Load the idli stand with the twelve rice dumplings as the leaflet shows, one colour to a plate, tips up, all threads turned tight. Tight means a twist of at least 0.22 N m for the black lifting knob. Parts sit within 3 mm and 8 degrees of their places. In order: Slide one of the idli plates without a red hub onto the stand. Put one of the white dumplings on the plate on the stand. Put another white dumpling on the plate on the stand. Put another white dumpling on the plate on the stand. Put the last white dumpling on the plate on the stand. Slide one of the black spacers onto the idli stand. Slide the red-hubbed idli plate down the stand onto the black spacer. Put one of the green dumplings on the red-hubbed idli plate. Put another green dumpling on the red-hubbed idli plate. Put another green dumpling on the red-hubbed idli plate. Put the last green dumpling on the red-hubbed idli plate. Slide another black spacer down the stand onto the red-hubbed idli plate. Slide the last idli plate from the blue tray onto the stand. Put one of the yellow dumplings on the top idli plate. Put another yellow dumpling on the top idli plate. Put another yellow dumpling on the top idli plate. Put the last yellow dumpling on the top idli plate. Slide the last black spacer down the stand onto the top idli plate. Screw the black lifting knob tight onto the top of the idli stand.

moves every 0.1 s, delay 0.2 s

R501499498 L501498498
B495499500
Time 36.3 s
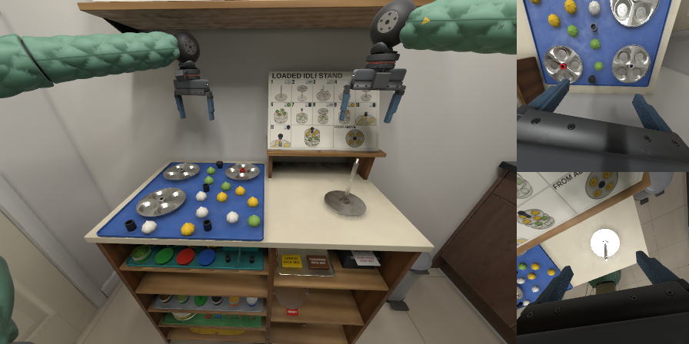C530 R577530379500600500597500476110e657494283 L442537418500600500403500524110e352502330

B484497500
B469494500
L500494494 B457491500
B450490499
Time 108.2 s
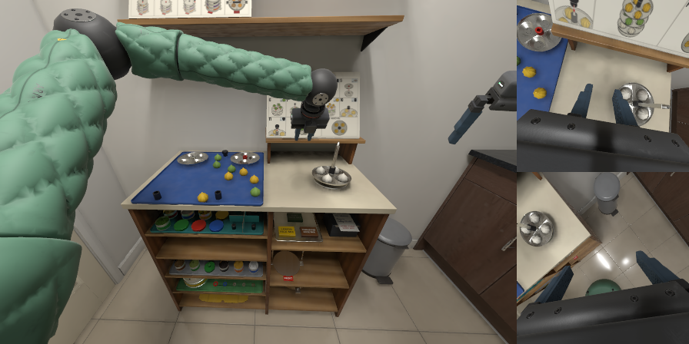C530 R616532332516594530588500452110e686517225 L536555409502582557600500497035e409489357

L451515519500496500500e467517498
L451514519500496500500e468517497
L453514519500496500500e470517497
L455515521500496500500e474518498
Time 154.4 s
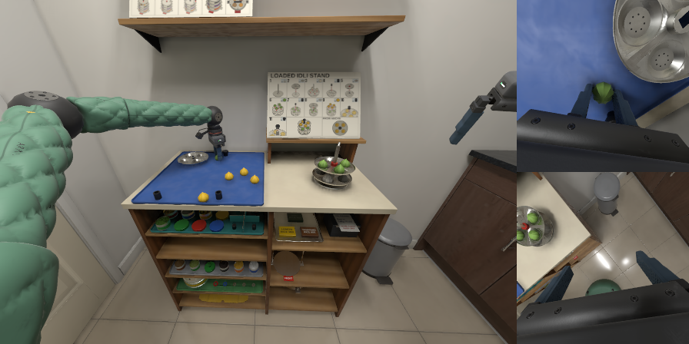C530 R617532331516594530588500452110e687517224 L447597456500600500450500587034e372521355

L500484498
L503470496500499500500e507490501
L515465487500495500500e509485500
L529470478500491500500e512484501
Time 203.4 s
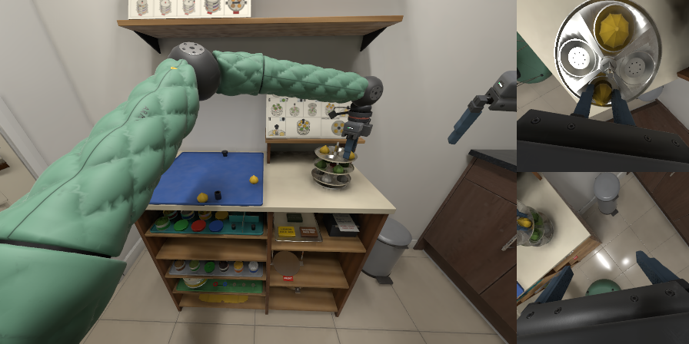C530 R616532331516594530588500452110e686517225 L583567397500600500570500571031e460498364

L497497498
hold
hold
hold
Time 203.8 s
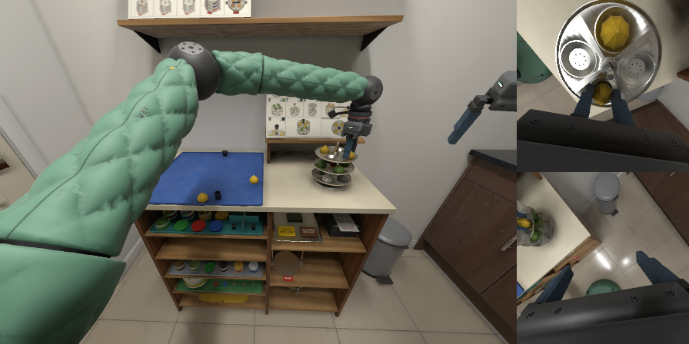C530 R616532331516594530588500452110e686517225 L582567397500600500570500571031e460498364

L499499500
L498500501500500499515
hold
L498499499500500500500
hold
L499496499
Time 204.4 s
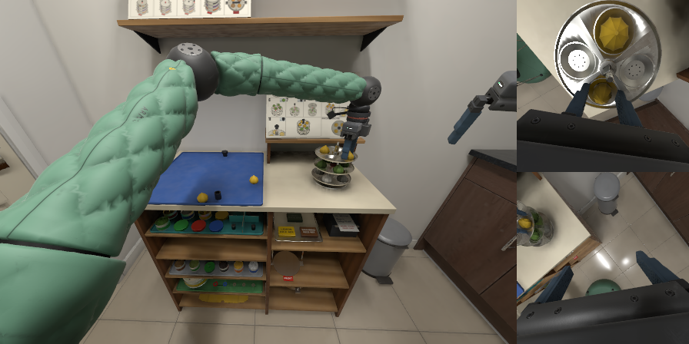C530 R616532331516594530588500452110e686517225 L582567397500600500570500571046e459498364

L499484499
L496471499e506494496
L486462497500502500500e494488494
L473462494500505500500e481488496
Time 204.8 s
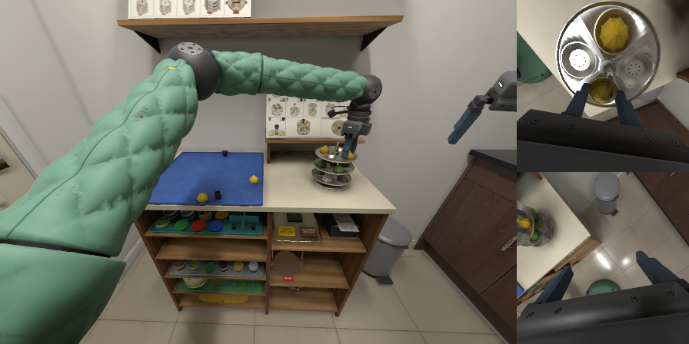C530 R616532331516594530588500452110e686517225 L582563397500600500570500571046e459496363

L459479492500507500500e466495501
L449499491500508500500e457502504
L446510491500509500500e453507505
L447512490500509500500e453509504
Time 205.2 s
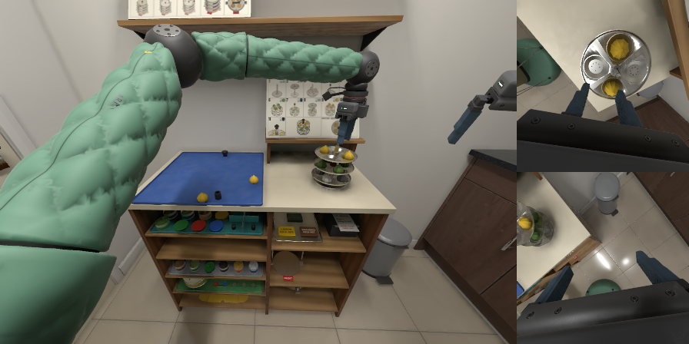C530 R616532331516594530588500452110e686517225 L569552395500600500576500565046e442491362

L448512490500509500500e454510502
L446513489499509500500e453512500
L445512489499509500500e453513498
L446512490500509501500e453514497
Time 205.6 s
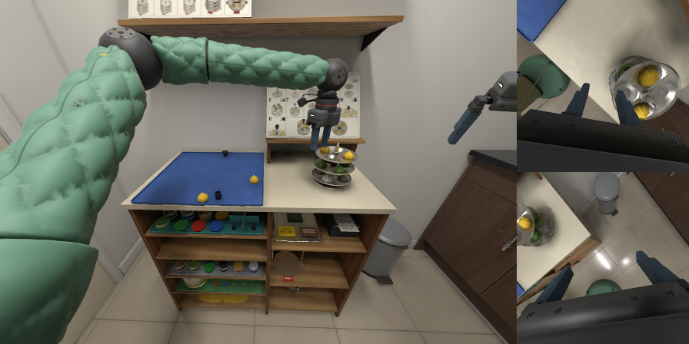C530 R616532331516594530588500452110e686517225 L546558391500600501584499554046e419493362

L447512490500508501500e455515496
L446513490500509500500e454516493
L447512490500509500500e454517491
L447511490499509500500e455517489
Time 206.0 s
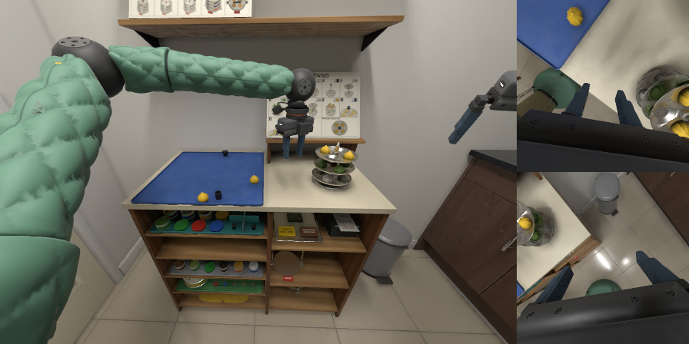C530 R616532331516594530588500452110e686517225 L523564387500600501590500543046e396499358

L446512490499509501500e454519487
L446513489500509501500e454519484
L447513489500508500500e455521482
L446512490500508500500e455523480
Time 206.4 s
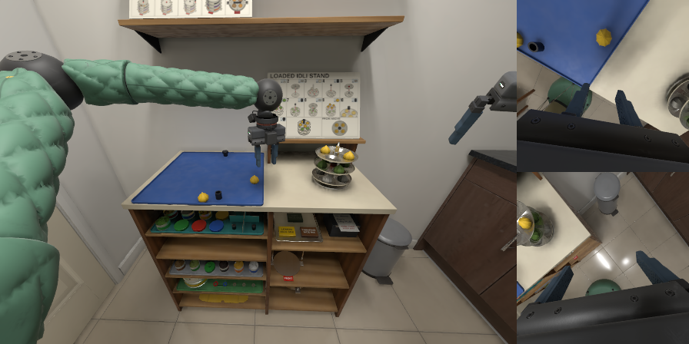C530 R617532332516594530588500452110e687517225 L500570383500600500595500530046e375506351

L447512490500509500500e457524478
L448512490500509500500e459524476
L446513490500509501500e458526473
L448513490499509501500e461526472
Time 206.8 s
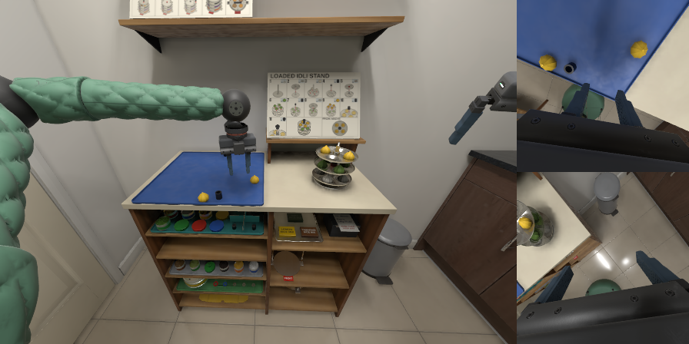C530 R617532332516594530588500452110e687517225 L477575378501600501599499517046e354516340

L450513490499508500500e463526470
L455513491500507500500e468523471
L471516494500505501500e481518484
L486518497e492512495
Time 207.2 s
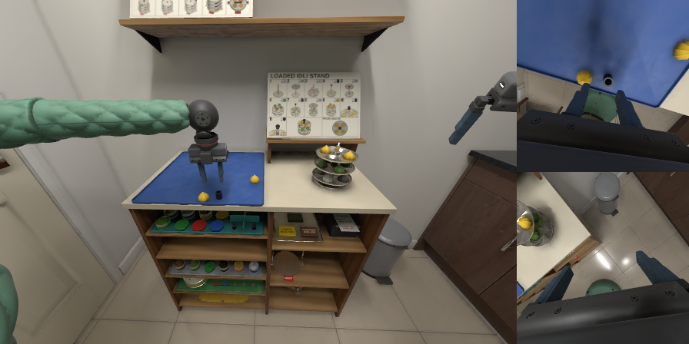C530 R617532332516594530588500452110e687517225 L456582375501600500600499504046e337527326

L497511499
hold
hold
hold
